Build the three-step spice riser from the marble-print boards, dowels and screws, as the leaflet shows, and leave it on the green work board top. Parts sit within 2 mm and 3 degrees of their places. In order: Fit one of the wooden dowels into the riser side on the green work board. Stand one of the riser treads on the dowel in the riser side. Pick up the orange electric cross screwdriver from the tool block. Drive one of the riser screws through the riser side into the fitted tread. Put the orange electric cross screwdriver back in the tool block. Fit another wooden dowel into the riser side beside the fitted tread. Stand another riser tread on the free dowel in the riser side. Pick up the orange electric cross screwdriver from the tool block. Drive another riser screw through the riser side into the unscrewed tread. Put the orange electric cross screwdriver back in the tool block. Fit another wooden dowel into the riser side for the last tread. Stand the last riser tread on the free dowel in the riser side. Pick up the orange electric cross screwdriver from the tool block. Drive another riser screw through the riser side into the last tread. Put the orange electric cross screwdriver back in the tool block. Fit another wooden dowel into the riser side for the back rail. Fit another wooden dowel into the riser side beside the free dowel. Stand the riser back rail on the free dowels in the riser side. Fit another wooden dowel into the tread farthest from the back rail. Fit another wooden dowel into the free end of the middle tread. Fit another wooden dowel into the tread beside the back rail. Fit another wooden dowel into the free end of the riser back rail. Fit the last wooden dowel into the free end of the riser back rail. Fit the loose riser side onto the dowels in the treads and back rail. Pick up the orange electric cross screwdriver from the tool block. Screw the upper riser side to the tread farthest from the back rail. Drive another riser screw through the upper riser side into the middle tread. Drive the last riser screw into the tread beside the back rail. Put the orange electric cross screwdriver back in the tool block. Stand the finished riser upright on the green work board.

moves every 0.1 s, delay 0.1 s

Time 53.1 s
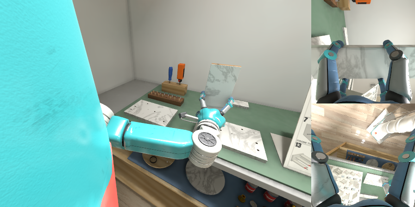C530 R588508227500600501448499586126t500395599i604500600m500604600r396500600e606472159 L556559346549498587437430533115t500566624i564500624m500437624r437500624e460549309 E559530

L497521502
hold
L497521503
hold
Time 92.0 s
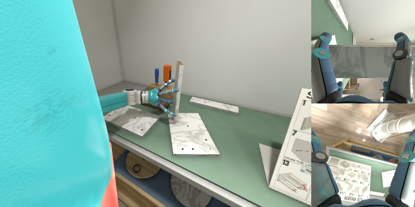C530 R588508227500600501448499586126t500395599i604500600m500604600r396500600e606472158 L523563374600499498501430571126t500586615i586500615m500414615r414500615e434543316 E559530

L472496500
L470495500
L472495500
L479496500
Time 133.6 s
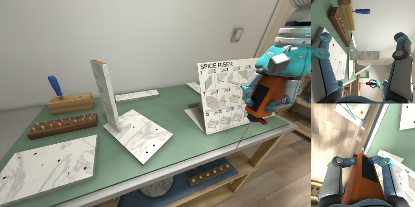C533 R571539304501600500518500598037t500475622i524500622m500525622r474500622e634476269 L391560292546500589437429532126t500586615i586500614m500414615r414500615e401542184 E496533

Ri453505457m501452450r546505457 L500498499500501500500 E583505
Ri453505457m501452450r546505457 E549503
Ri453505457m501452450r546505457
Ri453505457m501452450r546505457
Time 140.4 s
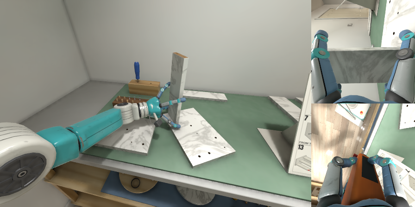C535 R597538266501600500559500581037t500475622i524500622m500525622r474500622e638475207 L522571351596500529520571433126t500591611i591500612m500409611r410500612e442544275 E522535

Ri453505457m502452450r546506457 Lt500495504i503500498m500505504r505500504
Ri453505457m502452450r546506457 Lt500495504i504500497m500505504r505500504
Ri453505457m502452450r546506457 Lt500495503m500506504r506500504
Ri453505457m502452450r546506457 Lt500495503i502500498m500507504r506500504
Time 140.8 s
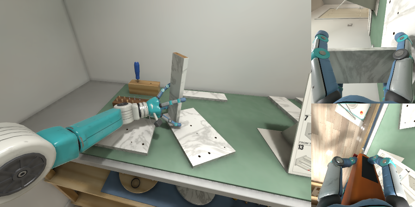C535 R597538266501600500559500581037t500475622i524500622m500525622r474500622e638475207 L522571351596500529520571433126t500586615i592500612m500414615r414500615e442544275 E522535

Ri453505457m502452450r546506457 Lt500495503m500506504r506500504
Ri453505457m502452450r546506457 Lt500497502i501500499m500505503r506500503
Ri453505457m502452450r546507458 Lt500498502m500505503r506500504
Ri453505457m502452450r546507458 Lt500498502m500505503r506500503
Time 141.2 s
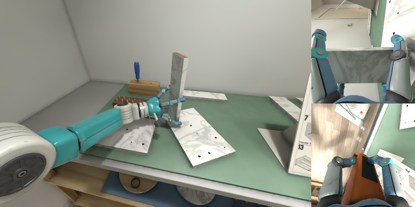C535 R597538266501600500559500581037t500475622i524500622m500525622r474500622e638475207 L522571351596500529520571433126t500580619i593500610m500421619r421500620e442544275 E522535

Ri453505457m502452450r546507458 Lt500497502m500505503r505500503
Ri453505457m502452450r546507458 Lt500496502m500505502r507500501
Ri453505457m502452450r546507458 Lt500496502m500501500r506500501
Ri453505457m502452450r546507458 Lm500499500r499500500
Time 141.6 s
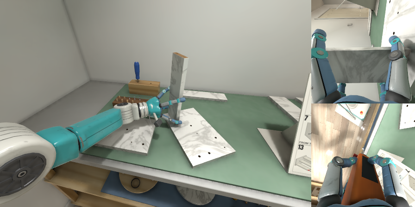C535 R597538266501600500559500581037t500475622i524500622m500525622r474500622e638475207 L521571352596500529520571433126t500577621i593500610m500425622r427500623e442544275 E522535

Ri453505457m502452450r546507458 Lt500498501m500498499r497500500
Ri453505457m502452450r546507458
Ri453505457m502452450r546507458 Lt500498501
Ri453505457m502452450r546507458
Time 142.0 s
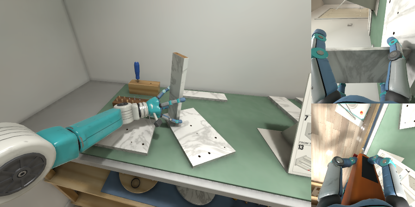C535 R597538266501600500559500581037t500475622i524500622m500525622r474500622e638475207 L521571352596500529520571433126t500574622i593500610m500424621r426500623e442544275 E522535

Ri453505457m502452450r546507458 Lt500498501i493500505m500509504r510500504
Ri453505457m502452450r546507458 Lt500483504i474500513m500533507r535500506
Ri453505457m502452450r546507458 Lt500463504i450500516m500560501r562500499
Ri453505457m502452450r546507458 Lt500449499i432500507m500573487r575500484
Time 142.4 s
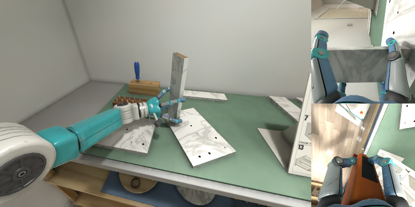C535 R597538266501600500559500581037t500475622i524500622m500525622r474500622e638475207 L521571352596500529520571433126t500571624i586500614m500431624r433500625e442544275 E522535

Ri453505457m502452450r546507458 Lt500449498i443500499m500564486r568501483
Ri453505457m502452450r546507458 Lt500452498i446501498r567501483
Ri453505457m502452450r546507458 Li447501498r567502483
Ri453505457m502452450r546507458 Li447502498r567502483
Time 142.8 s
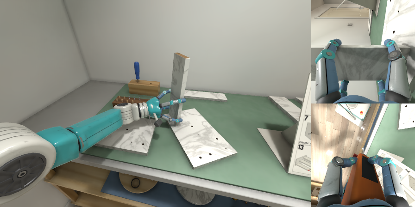C535 R597538266501600500559500581037t500475622i524500622m500525622r474500622e638475207 L522571351596500529521570432115t500568624i569500622m500440626r440500626e442544275 E522535

Ri453505457m502452450r546507458 Lt500452499i447502498r567503483
Ri453505457m502452450r546507458 Lt500451499i447503498r567503483
Ri453505457m502452450r546507458 Li447504498r567504483
Ri453505457m502452451r546507458 Li447504498m500562487r567504483
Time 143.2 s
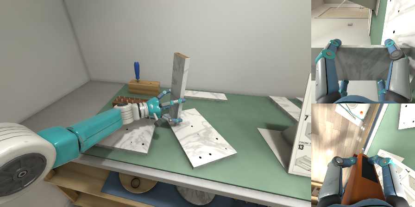C535 R597538266501600500559500581037t500475622i524500622m500525622r474500622e638475207 L522571351596500529521570432115t500569623i569500622m500440626r440500626e442544275 E522535

Ri453505457m502452451r546507458 L499497499i447505498r567505483
Ri453505457m502452450r546507458 L499496499i447505498r567505483
Ri453505457m502452450r546507458 Li447506498r567506483
Ri453505457m502452450r546507458 Lt500450498i447506498m499561487r567506483
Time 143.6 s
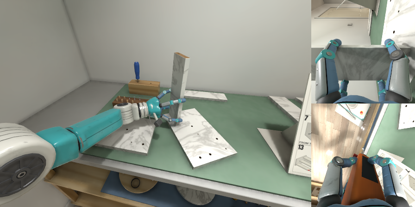C535 R597538266501600500559500581037t500475622i524500622m500525622r474500622e638475207 L522571351596500529521570432115t500569623i569500622m500440626r440500626e442544275 E522535

Ri453505457m502452451r546507458 Li447507498m499561487r567506483
Ri453505457m502452451r546507458 Li447507498m499560488r567507483
Ri453505457m502452450r546507458 L499494499i447507498m499560488r567507483
Ri453505457m502452450r546507458 L500488499502501501500t500449499i447508498m499559488r567507483
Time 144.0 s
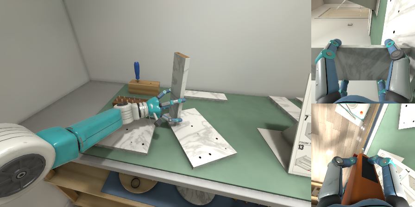C535 R597538266501600500559500581037t500475622i524500622m500525622r474500622e638475207 L521571351596500529521570432115t500569623i569500622m500440626r440500626e442544275 E522535

Ri453505457m502452450r546507458 L500477498505501504500i447508498m499559489r568508483
Ri452505457m502452451r546507458 L500466497508500507500i447508498m499558489r568508483
Ri452505457m502452451r546507458 L501456496511500510500t500449498i447509498m499558489r568508483
Ri452505456m502452450r546507458 L502448495514501512500i447509498m499557489r568508482
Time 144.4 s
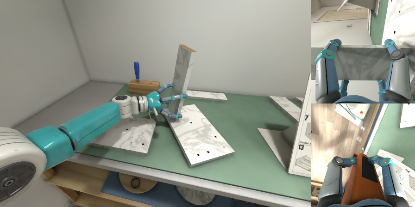C535 R597538266501600500559500581037t500475622i524500622m500525622r474500622e638475207 L522563351596504528515576437115t500569623i569500622m500441626r440500626e438545273 E522535

Ri453505456m502452450r546507458 L503446494517502513500i447509497m499557489r568509482
Ri453505456m502452450r546507458 L504449493517503514500i447509498m499556490r568509482
Ri453505456m502452450r546507458 L505454492517504514500t500448498i448510498m499556490r568509482
Ri453505456m502452450r546507458 L505458492517505513500i448510498m499556490r568509482
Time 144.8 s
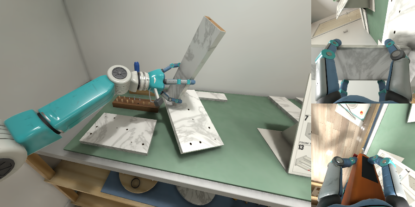C535 R597538266501600500559500581037t500475622i524500622m500525622r474500622e638475207 L523543349594518528495590458115t500569623i569500622m500440626r440500626e427543278 E522535

Ri453505456m502452450r546507458 L506462492518506513500i448510498m499555491r568510482
Ri453505456m502452450r546507458 L507466491518506513500i448511498m499555491r568510482
Ri453505456m502452450r546507458 L507471489519507513500i448511498m499554491r568510482
Ri452505456m502452450r546507458 L508476488520508513500i448511498m498554492r568510482e502488517
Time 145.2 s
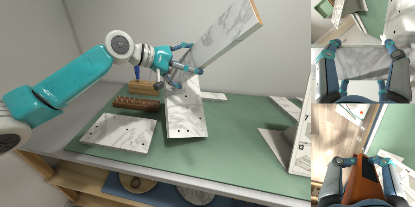C535 R597538266501600500559500581037t500475622i524500622m500525622r474500622e638475207 L526529345591531528472595485115t500569623i569500622m500440626r440500626e425537288 E522535

Ri452505456m502452450r546507458 L508482488521509512500i448512498m498553492r568511482
Ri452505456m502452450r546507458 L508486488521510512500t500447498i448512498m498553492r568511482
Ri453505456m502452450r546507458 L507493487521510511500i448512498m498552493r568511482
Ri452505456m502452450r546507458 L506498485522510510500i448512498m498552493r568511482
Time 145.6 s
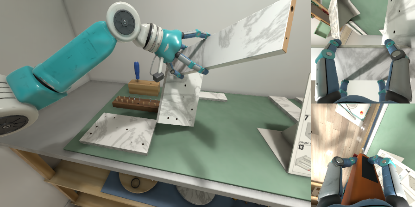C535 R597538266501600500559500581037t500475622i524500622m500525622r474500622e638475207 L530522341588540527455587518115t500569623i569500622m500440626r440500626e426532295 E522535

Ri452505456m502452450r546507458 L506504484522511509500i448513498m498551493r568512482
Ri452505456m502452450r546507458 L506508484523511509500i448513497m498551493r568512481
Ri452505456m502452450r546507458 L505514483525512508500i448513497m498550493r568512481
Ri452505456m502452450r546507458 L504518482526512507500i449514498m498550494r568512482
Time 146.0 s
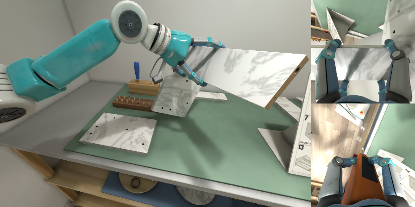C535 R597538266501600500559500581037t500475622i524500622m500525622r474500622e638475207 L533525335586544527449568553115t500569623i569500622m500440626r440500626e424529298 E522535

Ri452505456m502452450r546507458 L503522482526512507500t500446497i449514498m498549494r568513481
Ri452505456m502452450r546507458 L502520482525511505500i449514497m498549494r568513481
Ri452505456m502452450r546507458 L500516482525510504500i449514497m498548494r568513481
Ri452505456m502452450r546507458 L499511483525510503500i449515498m498548495r568513481
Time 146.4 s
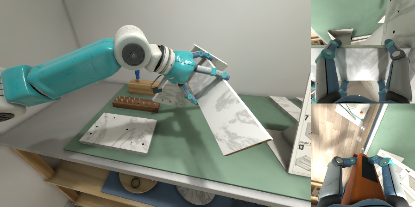C535 R597538266501600500559500581037t500475622i524500622m500525622r474500622e638475207 L535535327587541527456538582115t500569623i569500622m500440626r440500626e420529297 E522535

Ri452505456m502452450r546507458 L499506484526509502500i450515498m498548495r568514481
Ri452505456m502452450r546507458 L499504483526509501500i450515498m498547495r568514481
Ri452505456m502452450r546507458 L499501484525508500500i450516498m498547495r568513481e494508488
Ri452505455m502452450r546507458 L498500486525507500500t500445497i450516498m497547495r568513481e495510487
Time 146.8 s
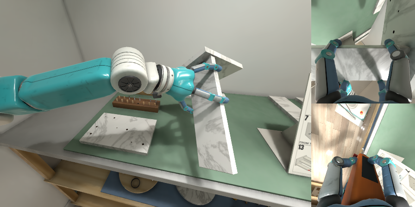C535 R597538266501600500559500581037t500475622i524500622m500525622r474500622e638475207 L535539320590534529468503595116t500568623i568500622m500440626r440500626e416530295 E522535

Ri452505455m502452450r546507458 L498499486525506499500i450516498m497547495r568513481e495509487
Ri452505455m502452450r546507458 L498499486525505498500i450516498m497547495r568513481e495509486
Ri452505455m502452450r546507458 L499499487525504498500i450516498m497547496r568513481
Ri452505455m502452450r546507458 L499501488526504498500i450516498m497547496r568513481
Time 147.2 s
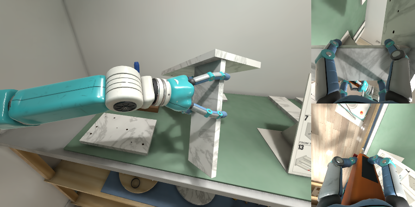C535 R597538266501600500559500581037t500475622i524500622m500525622r474500622e638475207 L534540315593522530477470593116t500568623i568500622m500440626r440500626e414534290 E522535

Ri452505455m502452450r546507458 L499502489525503497500i450516498m497547496r568513481
Ri452505455m502452450r546507458 L499504490524502497500i451516498m497547496r568513481
Ri452505455m502452450r546507458 L500506492521501497500i451516498m497547496r568513481
Ri452505455m502452450r546507458 L500507493517501497500i451516498m497546496r569513481
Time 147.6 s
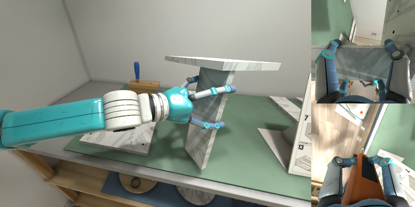C535 R597538266501600500559500581037t500475622i524500622m500525622r474500622e638475207 L534542311595508531479441578116t500568623i568500622m500440626r440500626e413540281 E522535

Ri452505455m502452450r546507458 L500509496511500499500i451516498m497546496r569513481
Ri452505455m502452450r546507458 L499509497i451516498m497546496r569513481
Ri452505455m502452450r546507458 L499505499503500499500i451516498m497546496r569513481
Ri452505455m502452450r546507458 L500501499502500499500i451516498m496546496r569513481
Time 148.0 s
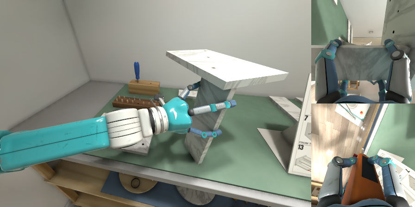C535 R597538266501600500559500581037t500475622i524500622m500525622r474500622e638475207 L534546309595501532479430568116t500568623i568500622m500439626r440500626e414544273 E522535

Ri452505455m502452450r546507458 L500501499i451516498m496546496r569513481
Ri452505455m502452450r546507458 Li451516498m496546496r569513481
Ri452505455m502452450r546507458 Li451516498m496546496r569513481
Ri452505455m502452450r546507458 Li451516498m496546496r569513481
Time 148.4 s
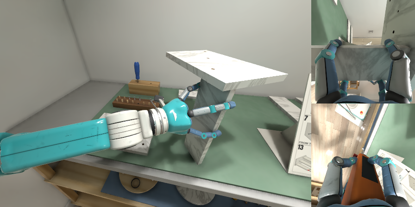C535 R597538266501600500559500581037t500475622i524500622m500525622r474500622e638475207 L535547310595501531478430568116t500568623i568500622m500439626r440500626e415544273 E522535

Ri452505455m502452450r546507458 Li451516499m496546496r569513481
Ri452505455m502452450r546507458 Li451516499m496546496r569513481
Ri452505455m502452450r546507458 Li451516499m496546496r569513481
Ri452505455m502452450r546507458 Li451516498m496546496r569513480
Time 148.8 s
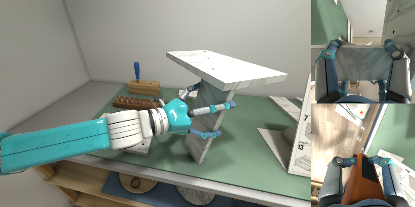C535 R597538266501600500559500581037t500475622i524500622m500525622r474500622e638475207 L535547310595501531478430568116t500568623i568500622m500439626r440500626e415544273 E522535

Ri452505455m502452450r546507458 Li451516499m495546496r569513481
R499492500i452505455m502452450r546507458 Li451516499m495546496r569513481
R499483501500499500500i452505455m502452450r546507458 Li452516499m495546496r569513481
R498468502i452505455m502452450r546507458 Li452516498m495546495r569513480
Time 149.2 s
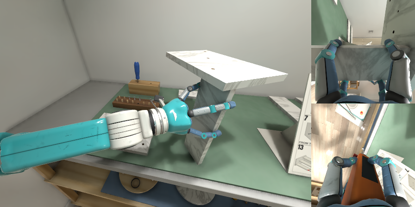C535 R597537266501600500559500581037t500475622i524500622m500525622r474500622e638475207 L535546310595501531478430568116t500568623i568500622m500439626r440500626e415544273 E522535

R498456502500498500500i452505455m502452450r546507458 Li452516498m495546495r569513480
R497449502500498500500i452505455m502452450r546507458 Li452516498m495546495r569513480
R497445503500498500500i452505455m502452450r546507458 Li452516499m495546496r569513481
R497442504500498501500i452505455m502452450r546507458 Li452516499m495546496r569513481
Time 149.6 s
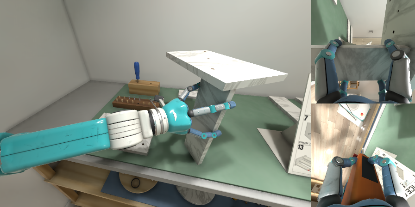C535 R596518267501600500557500582037t500475622i524500622m500525622r474500622e638467208 L535547310595501531478430568116t500568623i568500622m500440626r440500626e415544273 E522535

R497439504500497501500i452505455m502452450r546507458 Li452516499m495546496r569513481
R497442503500497500500i452505455m502452450r546507458 Li452516498m495546495r569513480
R497444503500498500500i452505455m502452450r546507458e494475508 Li452516499m495546496r569513481
R496443504500497500500i452505455m502452450r546507458e491467508 Li452516499m495546496r569513481
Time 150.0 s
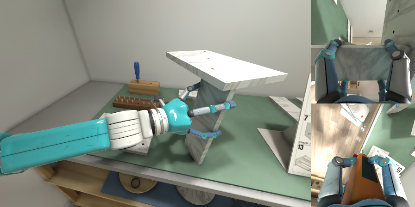C535 R595494269500600500554500584037t500475622i524500622m500525622r474500622e637458211 L535546310595501531478430568116t500568623i568500622m500440626r440500626e415544273 E522535

R495444507500496500500i452505455m502452450r546507458e488463509 Li452516499m495546496r569513481
R490455513500492500500i452505455m502452450r546507458e486467514 L499501499i452516499m495546496r569513481
R484467520500488500500i452505455m502452450r546507458e483472521 Li452516499m495546496r569513481
R477481529500483500500i452505455m502452451r546507459e481480530 Li452516499m495546496r569513481
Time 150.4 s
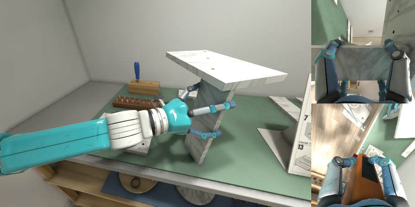C535 R592473274500600499545500589037t500475622i524500622m500525622r474500622e632443216 L535546310595501531478430568116t500568623i568500622m500440626r440500626e415544273 E522535

R470491536501479500500i452505455m502452451r546507459e477485536 Li452516499m495546496r569513481
R464496539501477500500i452505455m502452451r546507459e473489540 Li452516499m495546496r569513481
R460497539501476500500i452505455m502452451r546507459e470494543 Li452516499m495546496r569513481
R459498535500477501500i452505455m502452451r546507459e469498541 Li452516499m495546496r569513481
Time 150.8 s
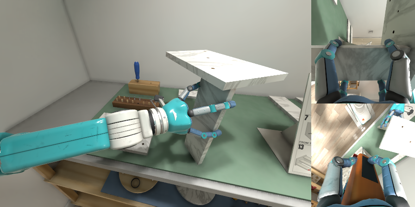C535 R578470289501600500515500599037t500475622i524500622m500525622r474500622e622436231 L535546310595501531478430568116t500568623i568500622m500440626r440500626e415544273 E522535

R459498531500478501500i452505455m502452451r546507459e467500537 Li452516499m495546496r569513481
R456498528501478500500i452505455m502452451r546507459e464500535 Li452516499m495546496r569513481
R453498526501478500500i452505455m502452451r546507459e461500533 Li452516499m495546496r569513481
R451497524501479500500i452505455m502452451r546507459e459500529 Li452516499m495546496r569513481
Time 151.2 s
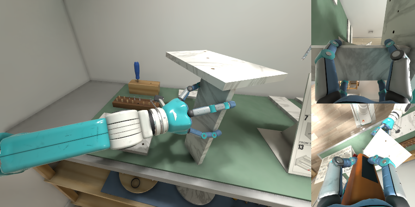C535 R560470303500600499481501598037t500475622i524500622m500525622r474500622e607436248 L535547310595501531478430568116t500568623i568500622m500439626r440500626e415544273 E522535

R452498521501480500500i452505455m502452451r546507459e457501526 Li452516499m495546496r569513481
R454498518500481501500i452505455m502452451r546507459e457500521 Li452516499m495546496r569513481
R458497515500483501500i452505455m502452451r546507459 Li452516499m495546496r569513481
R469497510501488500500i452505455m502452451r546507459 Li452516499m495546496r569513481
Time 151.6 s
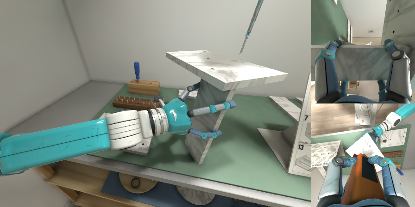C535 R539470313500600499453501588037t500475622i524500622m500525622r474500622e588436259 L535546309595501531478430568116t500568623i568500622m500440626r440500626e415544273 E522535

R482498505501493500500i452505455m502452451r546507459 Li452516499m495546496r569513481
R492498501i452505455m502452451r546507459 Li452516499m494546496r569513481
Ri452505455m502452451r546507459 Li452516499m494546496r569513481
Ri452505455m502452451r546507459 Li452516499m494546496r569513481
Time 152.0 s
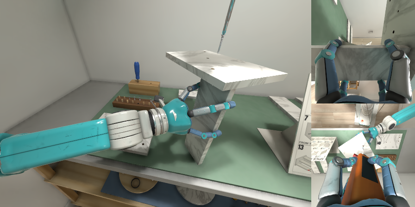C535 R532470315500600500445500584037t500475622i524500622m500525622r474500622e579436263 L535546310595500531478430568116t500568623i568500622m500439626r440500626e415544273 E522535

Ri452505455m502452451r546507459 Li452516499m494546496r569513481
Ri452505455m502452451r546507459 Li452516499m494546496r569513481
Ri452505455m502452451r546507459 Li452516499m494546496r569513481
Ri452505455m502452451r546507459 Li452516499m494546496r569513481
Ri452505455m502452451r546507459 Li452516499m494546496r569513481
R500498499i452505455m502452451r546507459 Li452516499m494546496r569513481
R500501499i452505455m502452451r546507459 Li452516499m494546496r569513481
R499505499i452505455m502452451r546507459 Li452516499m494546496r569513481
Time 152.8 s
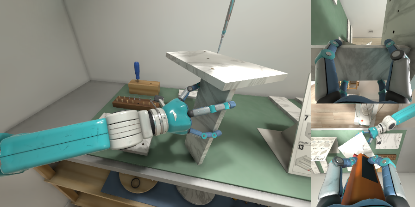C535 R532470315500600500446500584037t500475622i524500622m500525622r474500622e579436263 L535546309595500531478430568116t500568623i568500622m500439626r440500626e415544273 E522535

R499510500i452505455m502452451r546507459 Li452516499m494546496r569513481
R499514500500499499500i452505455m502452451r546507459 Li452516499m494546496r569513481
R499512499i452505455m502452451r546507459 Li452516499m494546496r569513481
R499507499i452505455m502452451r546507459 Li452516499m494546496r569513481
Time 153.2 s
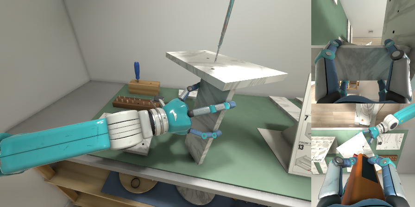C535 R532476316500600500445500583037t500475622i524500622m500525622r474500622e580439264 L535546309595500531478430568116t500568623i568500622m500439626r440500626e415544273 E522535

R499502499i452505455m502452451r546507459 Li452516499m494546496r569513481
Ri452505455m502452451r546507459 Li452516499m494546496r569513481
Ri452505455m502452451r546507459 Li452516499m494546496r569513481
Ri452505455m502452451r546507459 Li452516499m494546496r569513481
Ri452505455m502452451r546507459 Li452516499m494546496r569513481
R500498498i452505455m502452451r546507459 Li452516499m494546496r569513481
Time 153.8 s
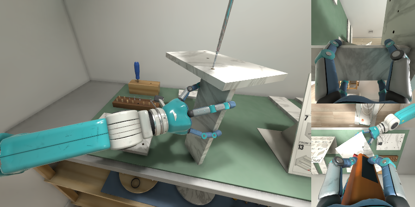C535 R532478316500600500445500583037t500475622i524500622m500525622r474500622e580440264 L535546309595500531478430568116t500568623i568500622m500439626r440500626e415544273 E522535

R500499498i452505455m502452451r546507459 Li452516499m494546496r569513481
R500501499i452505455m502452451r546507459 Li452516499m494546496r569513481
R500502499i452505455m502452451r546507459 Li452516499m494546496r569513481
R500503499i452505455m502452451r546507459 Li452516499m494546496r569513481
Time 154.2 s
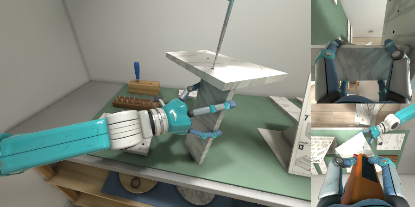C535 R532479316500600500445500583037t500475622i524500622m500525622r474500622e581440264 L535546309595500531478430568116t500568623i568500622m500439626r440500626e415544273 E522535

R500502499i452505455m502452451r546507459 Li452516499m494546496r569513481
Ri452505455m502452451r546507459 Li452516499m494546496r569513481
R499499499i452505455m502452451r546507459 Li452516499m494546496r569513481
Ri452505455m502452451r546507459 Li452516499m494546496r569513481
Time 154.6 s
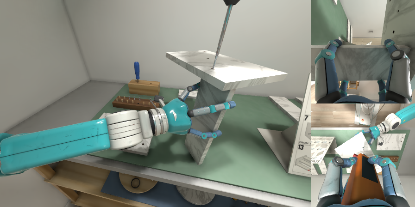C535 R532480316500600500445500583037t500475622i524500622m500525622r474500622e581441264 L535546309595500531478430568116t500568623i568500622m500439626r440500626e415544273 E522535

Ri452505455m502452451r546507459 Li452516499m494546496r569513481
Ri452505455m502452451r546507459 Li452516499m494546496r569513481
R500501498i452505455m502452451r546507459 Li452516499m494546496r569513481
R500507498i452505455m502452451r546507459 Li452516499m494546496r569513481
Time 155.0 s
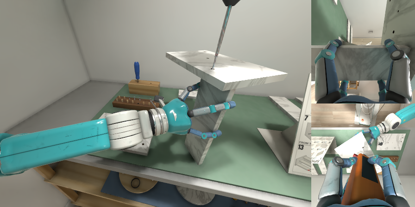C535 R532481316500600500445500583037t500475622i524500622m500525622r474500622e581441264 L535546309595500531478430568116t500568623i568500622m500439626r440500626e415544272 E522535

R500512499i452505454m502452450r546507459 Li452516499m494546496r569513481
R500513499i452505454m502452450r546507459 Li452516499m494546496r569513481
R500517499i452505455m502452452r546507459 Li453516499m494546496r569513481
R501520499t500537472i454500456m500454458r547500458 Li453516499m494546496r569513481
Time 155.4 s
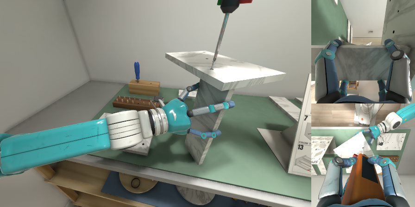C535 R532484316500600501445499583037t500475622i523500622m500525621r474500622e583443265 L535547310595500532477430568116t500569623i568500622m500439626r440500626e415544273 E522535

R501519500 Li453516499m494546496r569513481
R502518501498501499500 Li453516499m494546496r569513481
Li453516499m494546496r569513481
R502517501 Li453516499m494546496r569513481
